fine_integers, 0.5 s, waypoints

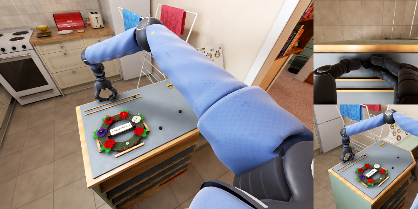R 990 -93 15, 0 0 -100, -7 -100 0, 22, tips 0 -24 158, 15 21 160, -15 21 160. Base. Camera 132 -43 683, 64 -35 -68, -48 -88 0
98986,-9279,1477,31394,-1036,0,2230,0,-2369,15831,1517,2146,15990,-1517,2077,16007,0,0,0

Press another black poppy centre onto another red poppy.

98927,-9260,1429,31397,-1032,31,782,0,-1733,15843,1517,1214,15992,-1517,1150,16007,1,1,-1
